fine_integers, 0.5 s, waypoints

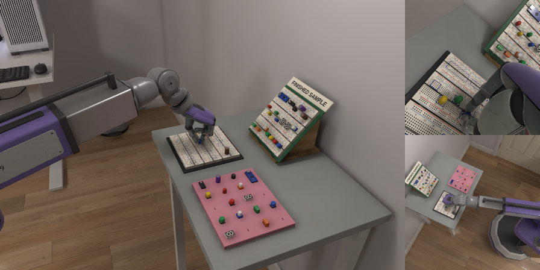R 636 406 835, -5 -2 -100, 96 27 -5, 0, tips 15 38 122, 16 58 121, 6 34 79, -9 30 72, -17 31 64. Camera 597 -387 1379, 5 83 -56, 100 -7 -1
63638,40610,83452,-18773,-24794,687,0,1518,3790,12170,1641,5781,12125,636,3390,7939,-873,2967,7201,-1735,3107,6396

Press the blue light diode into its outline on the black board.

63614,40592,82877,-18770,-24792,692,0,1660,4754,11849,1741,5031,11925,688,3243,7318,-852,2819,6645,-1634,3103,5986
